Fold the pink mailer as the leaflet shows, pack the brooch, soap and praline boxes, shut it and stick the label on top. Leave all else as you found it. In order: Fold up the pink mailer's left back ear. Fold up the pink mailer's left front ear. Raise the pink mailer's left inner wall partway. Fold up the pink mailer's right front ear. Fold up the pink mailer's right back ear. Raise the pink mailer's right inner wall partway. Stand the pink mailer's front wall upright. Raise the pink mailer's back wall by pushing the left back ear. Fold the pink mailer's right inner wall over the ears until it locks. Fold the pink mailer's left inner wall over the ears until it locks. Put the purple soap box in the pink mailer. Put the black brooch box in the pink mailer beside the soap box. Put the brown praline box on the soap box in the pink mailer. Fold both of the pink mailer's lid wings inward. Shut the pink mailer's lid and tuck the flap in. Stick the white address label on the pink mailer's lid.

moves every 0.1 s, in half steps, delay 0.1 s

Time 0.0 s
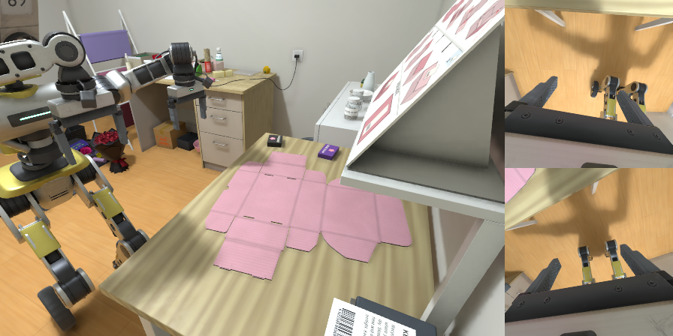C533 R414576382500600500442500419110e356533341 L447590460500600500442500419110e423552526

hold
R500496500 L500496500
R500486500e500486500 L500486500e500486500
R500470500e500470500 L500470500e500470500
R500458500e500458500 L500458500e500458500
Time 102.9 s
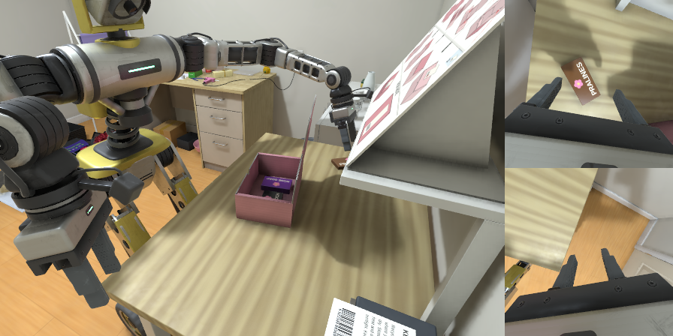C533 R454584303515598490519487403045e374523309 L580603445526594478464488408095e516542509

L486510496513440520500e522496456
L491516500513442516500e520500457
L495520503514446513500e515504460
L500516504513456507500e512504467
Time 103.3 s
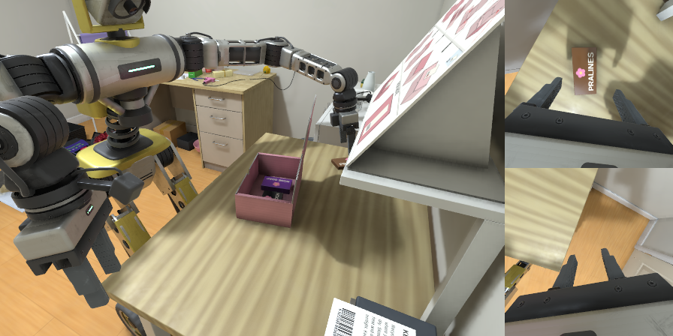C533 R454584303515598490519488403045e374523309 L578606445519598498507496400095e520541500

L499510503508474502500
hold
hold
hold
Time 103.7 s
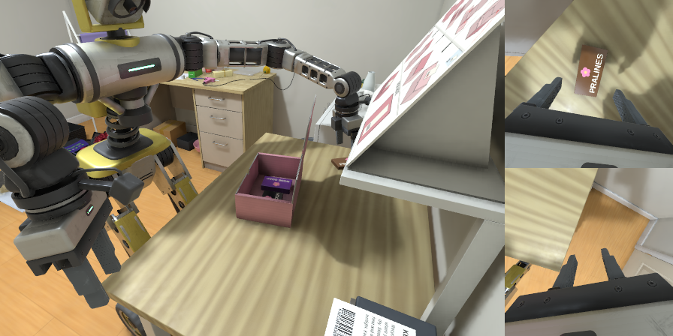C533 R454584303515598490519488403045e374523309 L578608446517598503518500402095e521541497

L500526500500498500500
L499552498500496500500
L500554500500496500500
L503540501
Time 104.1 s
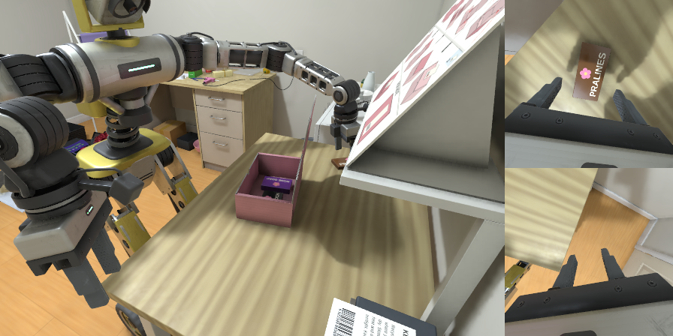C533 R454584303515598490519488403045e374523309 L578616445517598504520500402095e521545496

L502530499
L503522501
L503512501
hold
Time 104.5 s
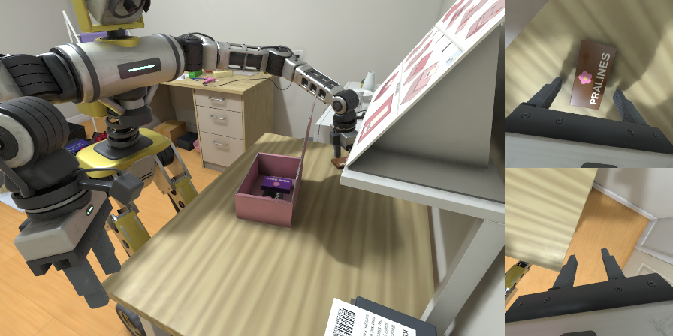C533 R454584303515598490519488403045e374523309 L578621446517598504521500402095e521547494

hold
L500500500500500500497
hold
L500500500500500500497
hold
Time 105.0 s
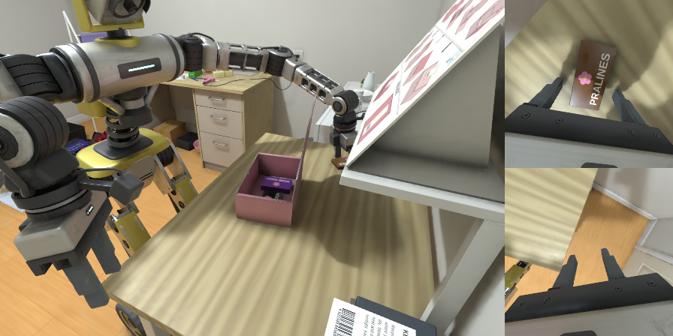C533 R454584303515598490519488403045e374523309 L578621445517598504521500402089e521547494

L500500500500500500497
hold
L500500500500500500497
hold
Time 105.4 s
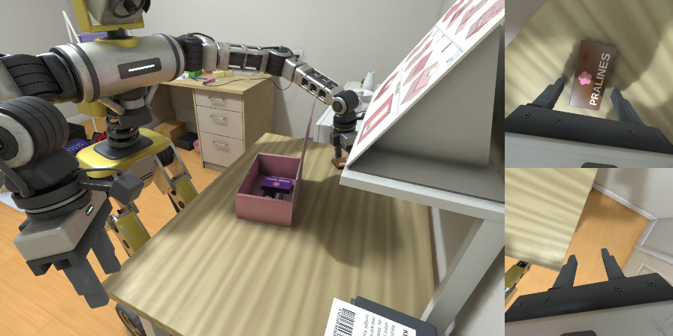C533 R454584303515598490519488403045e374523309 L578621445517598504521500402083e521547494

L500500500500500500497
hold
L500500500500500500497
hold
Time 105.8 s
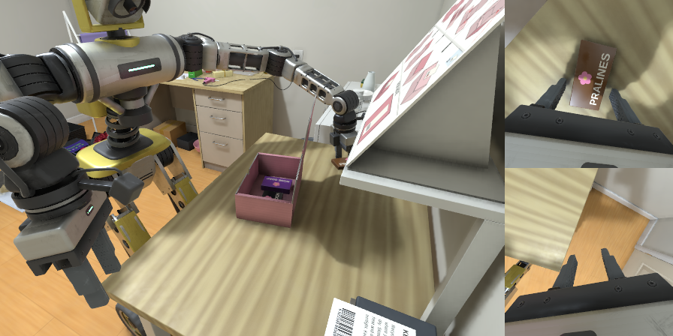C533 R454584303515598490519488403045e374523309 L578621445517598504521500402077e521547494

L500500500500500500497
hold
L500500500500500500497
hold
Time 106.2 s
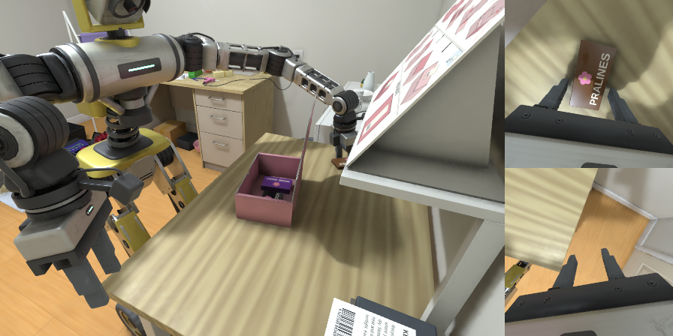C533 R454584303515598490519488403045e374523309 L578621445517598504521500402071e521547494

L500500500500500500497
hold
L500500500500500500497
hold
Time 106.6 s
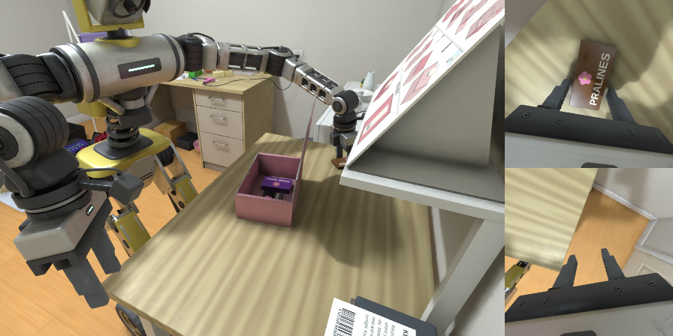C533 R454584303515598490519488403045e374523309 L578621445517598504521500402065e521547494

L500500500500500500497
hold
L500500500500500500497
hold
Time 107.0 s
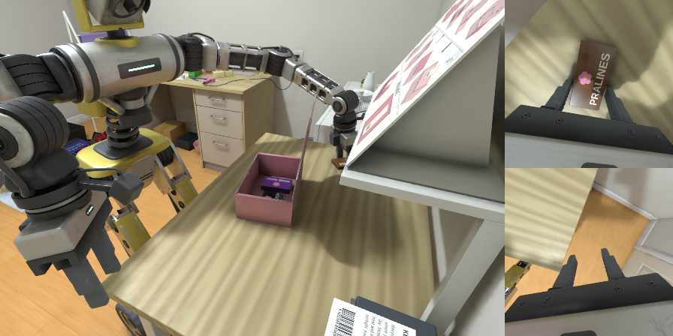C533 R454584303515598490519488403045e374523309 L578621445517598504521500402059e521547494

L500500500500500500497
hold
L500500500500500500497
hold
L500500500500500500497
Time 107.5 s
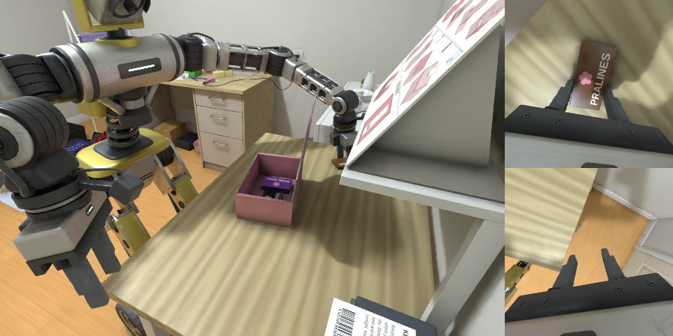C533 R454584303515598490519488403045e374523309 L578621445517598504521500402054e521547494

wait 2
L495474503
L488448507499500503500
L471438531502504508500
L453444557504508512500
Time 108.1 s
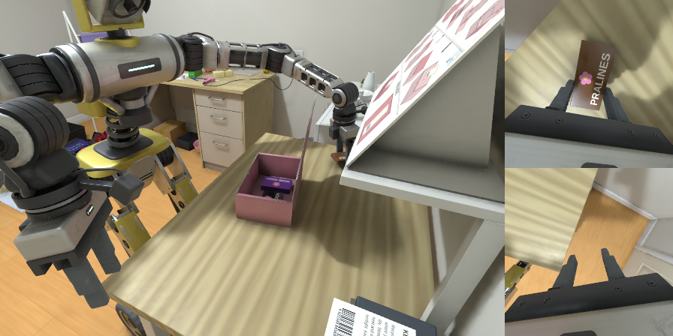C533 R454584303515598490519488403045e374523309 L575612448515599504519501402054e520543499

L433448561502512512500
L417448549499518512500e462474577
L405450531499520510500e460476569
L397454512498520508500
